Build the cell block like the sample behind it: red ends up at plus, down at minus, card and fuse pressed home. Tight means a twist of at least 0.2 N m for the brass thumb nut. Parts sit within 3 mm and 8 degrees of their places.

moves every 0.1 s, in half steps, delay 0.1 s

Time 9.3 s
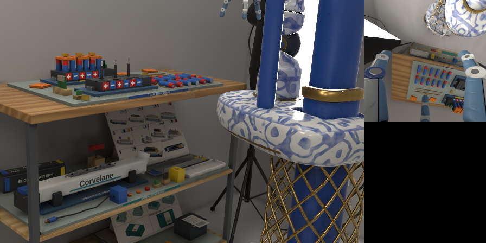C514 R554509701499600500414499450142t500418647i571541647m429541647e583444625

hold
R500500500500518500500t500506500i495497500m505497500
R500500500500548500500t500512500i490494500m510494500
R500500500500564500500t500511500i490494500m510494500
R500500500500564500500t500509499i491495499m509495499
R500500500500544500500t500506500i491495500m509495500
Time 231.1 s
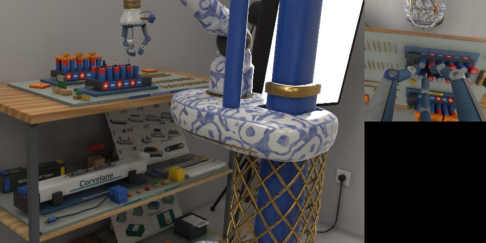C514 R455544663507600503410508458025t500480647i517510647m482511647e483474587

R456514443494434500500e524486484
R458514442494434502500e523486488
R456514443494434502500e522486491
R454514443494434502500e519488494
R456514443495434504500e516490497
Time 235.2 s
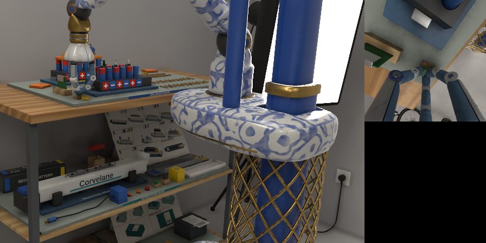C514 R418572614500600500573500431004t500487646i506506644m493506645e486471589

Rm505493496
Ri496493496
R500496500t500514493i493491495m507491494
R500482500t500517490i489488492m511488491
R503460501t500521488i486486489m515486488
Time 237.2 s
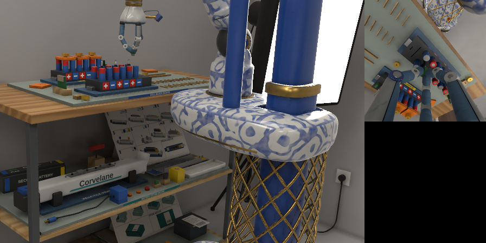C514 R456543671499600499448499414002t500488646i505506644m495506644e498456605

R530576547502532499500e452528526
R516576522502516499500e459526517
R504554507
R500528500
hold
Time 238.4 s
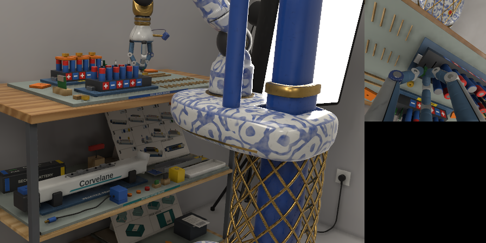C514 R461560680500600500432500427002t500488646i505506644m495506644e487462611

R498514501497506503500
R498514501497504503500
R498512501499502503500
R500510500
R501512497
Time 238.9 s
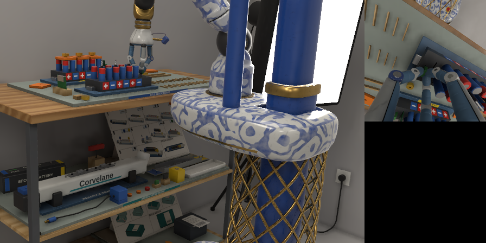C514 R461563680497600498429496429002t500488645i505506644m495506644e486463613

R499516498
hold
Rt500528481
hold
hold
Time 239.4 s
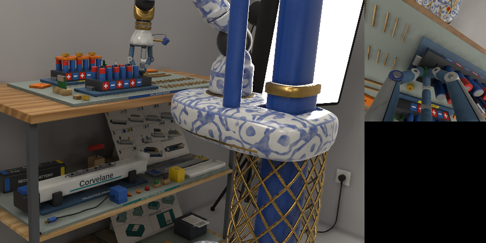C514 R461564680497600498429497429002t500488645i505506644m496506643e486463614

R497514499
R497518499
R499520498
R499522498
hold
hold
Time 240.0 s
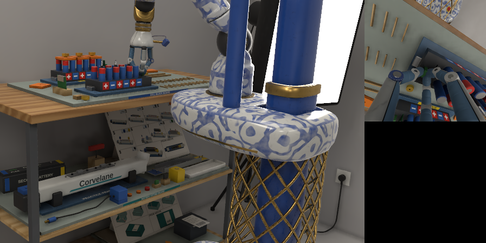C514 R461565680497600498429497429002t500489645i505506644m496506643e486463614

hold
R499506498t500515492i484489488m516489488
R500498500t500501500i499500500m501500500
R500498500t500499500i501500500m499500500
R500496500t500499500i501500500m499500500
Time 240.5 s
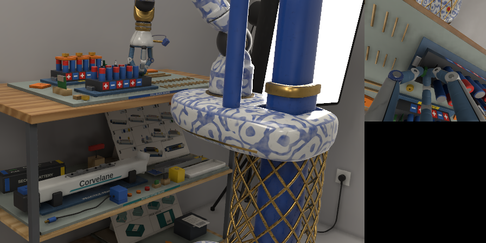C514 R461564680497600498429497429005t500487646i507507645m495507644e486463614

R500472500t500499499i501500499m499500499e508494493
R497442499t500502499i498499499m501499499e520486485
R487418487t500496499i504502500m495502500e531480477
R471410476t500493500i508503501m491503501e531482471
R443434455t500493501i509503502m490503502e514496466
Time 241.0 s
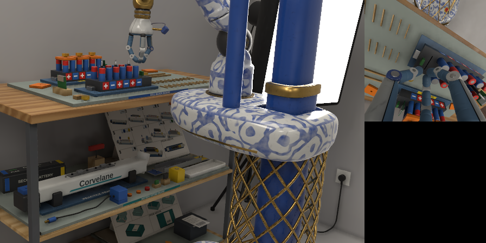C514 R459551679497600498429496429011t500484645i509508644m491508644e490460611

R421466438501500497500i507502502m492502502e494512462
R409490427501498497500t500498501i505501501e481524460
R406502425e476528464
R406506425e473532469
R406506425500500500500e470534472
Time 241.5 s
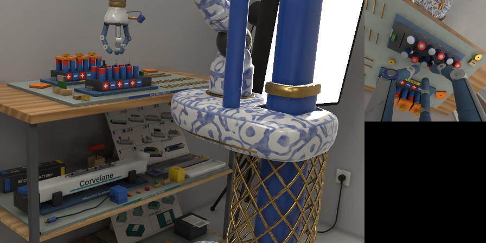C514 R438545661499600499430498429027t500479646i519510646m482511646e489463601

R409506427e469536474
R409506427500498500500e467538481
R406506425e466542486
R407508427500498500500e463546491
R413516432e461550496
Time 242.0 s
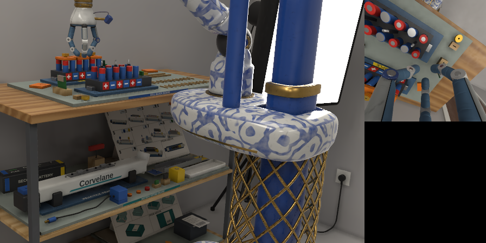C514 R413546641500600500431500428027t500478646i519511646m482511646e480474594

R423526439m499500500
R449536460
R476538485501500502500
R493524498
R500508500
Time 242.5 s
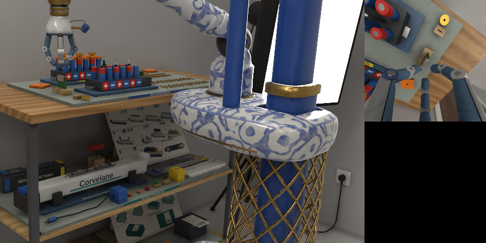C514 R400554630501600500431501428027t500478646i519511646m481511646e472485594

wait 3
R500500500
hold
hold
R497518499500498500500
R497536499
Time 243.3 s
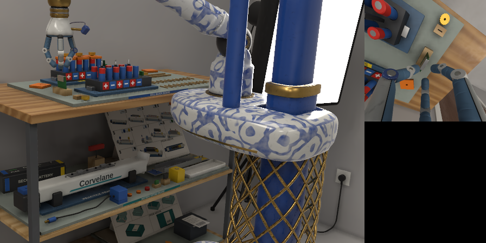C514 R399555630500600500431500428028t500478646i519511646m481511646e472485594

R497542499
R499534498
R500524500e496512493
R500514500e496510495
R500506500e499504498
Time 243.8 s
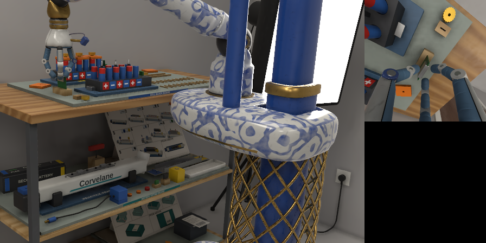C514 R399564630500600500431500427028t500478646i519511646m481511646e470488593

Re500502500
hold
Rt500502500i498499500m502499500
Rt500504500i496498500m504498500
Rt500504500
Rt500504500i496498500m504498500
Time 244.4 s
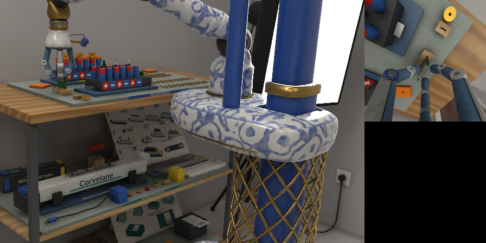C514 R399564629500600500431500427024t500480646i517510646m483510646e470489592

Rt500504500i496498500m504498500
Rt500499500i496498500m504498500
Ri496498500m504498500
Ri496498500m504498500
Ri496497500m504497500
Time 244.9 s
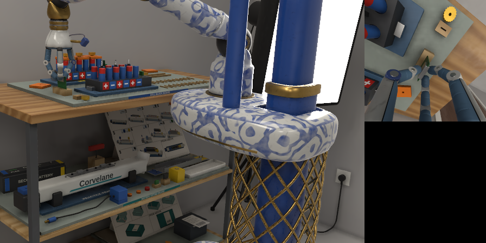C514 R399564629500600500431500427015t500482647i512507647m488507646e470489592

Ri496497500m504497500
Ri495497500m504497500
Ri497498500m505497500
Rt500504499i496498498m503498498
Rt500510496i490494493m510494493
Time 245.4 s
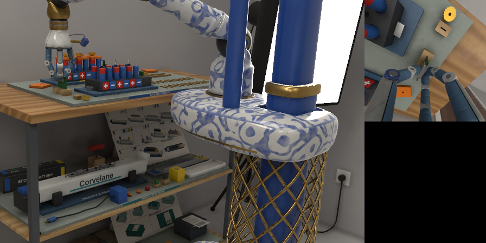C514 R399564629500600500431500427009t500480647i507504648m493504647e470489592

Rt500515493i483490488m516491488
Rt500516492i482489486m518490486
Ri482489487m518489487
Rt500515493
hold
hold
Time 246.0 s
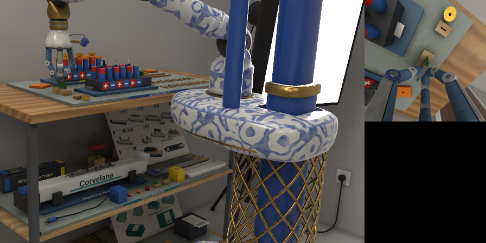C514 R399564630500600500431500427004t500483646i506503646m495503646e470489592

R500484500
R500468500
R500452500
R503440501
R511418507e514470510
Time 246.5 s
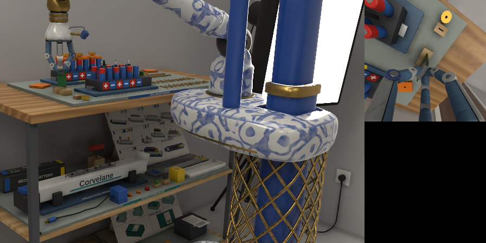C514 R399558629500600500431500427004t500483646i506503646m495503646e471487593

R523404518e521462512
R545414536e531452511
R569434555e540446508
R587456566e544446507
R593470573e545450509
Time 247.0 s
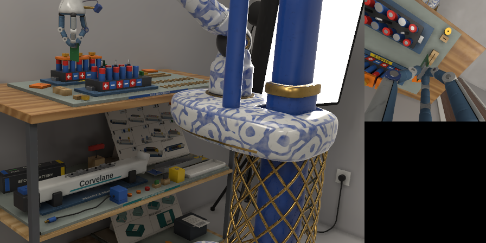C514 R408537637500600500432500427004t500483646i506503646m495503646e478475596

R593478573499500498500e544454513
R593478573499500498500e541456516
R594478575e540460520
R596478574e539464523
R594478575e538468526
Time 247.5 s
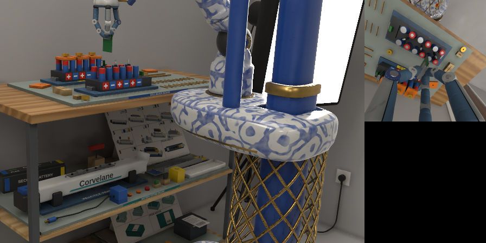C514 R435530658499600499432499427004t500483646i506503646m495503646e491462600

R593486573e535470529
R585516567e523480526
R573550556e506492523
R545582534e486506515
R518596515e469516508
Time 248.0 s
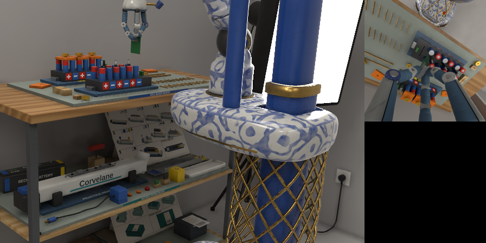C514 R456534675499600499431499427004t500483646i506503646m495503646e498456607

R504584505e468518504
R503558501e478514503
R502528499e490508501
hold
hold
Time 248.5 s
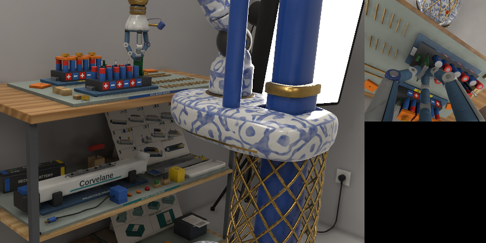C514 R457550676500600500431500427004t500483646i506503646m495503646e492459608

R500500500
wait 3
R500502500
R497506499499500498500
R496510499499500496500
R496510499499500496500
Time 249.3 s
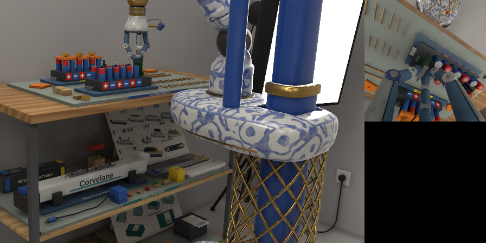C514 R457551676501600500431501427004t500483646i506503646m495503646e492460608

R500510500499500496500
R500510500
R500512500
R500510500
R500510500
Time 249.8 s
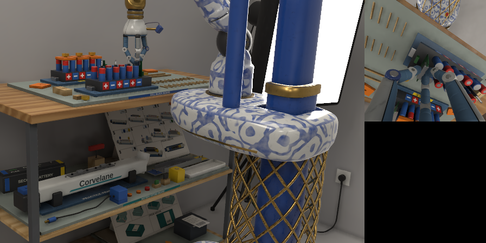C514 R457554676503600499431502427004t500483646i506503646m495503646e489461609

R500510500
R500508500
hold
hold
R500502500
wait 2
R501502502t500508497i491495494m509495494
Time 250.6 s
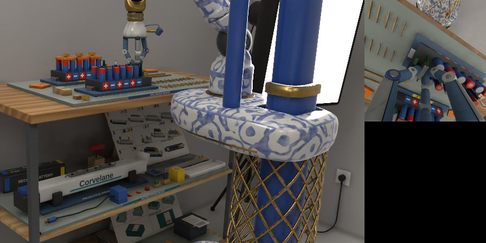C514 R457556676503600499431502427004t500483646i506503646m495503646e488462609

Rt500501500i499500500m501500500
R501502502t500499500i501500500m499500500
Rt500498500i501500500m499500500
Rt500498499i502500499m498500499
R500500500t500498499i502501499m498501499
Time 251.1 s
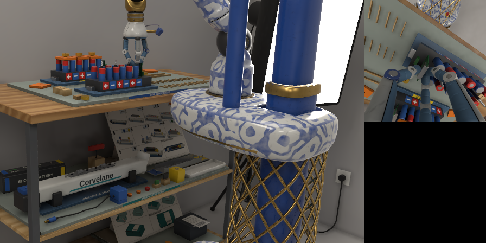C514 R457556676503600499431502427008t500480647i507505647m493505646e488462609

R500494500t500497500i502501500m497501500
R500488500t500498500i502501500
R500484500t500500501i506504501m494504501
R502482499t500502501i499499501m501500501e504498494
R503482501t500504501i497498501m503498501
